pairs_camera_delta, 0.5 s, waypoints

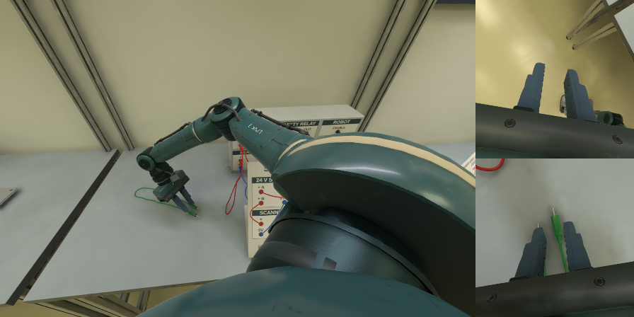R -181 168 622, 44 81 40, -43 58 -69, 22. L -505 310 -35, -35 51 79, 62 -50 60, 25. Base. Head -52 40. Camera 581, 0 -77 -64

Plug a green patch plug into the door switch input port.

R: position x=+8 y=+33 z=+20 rotation rx=+0.0 ry=+0.0 rz=+0.0 | L: position x=+0 y=+0 z=+0 | base forward=+0 left=+0 turn_left=+0.0
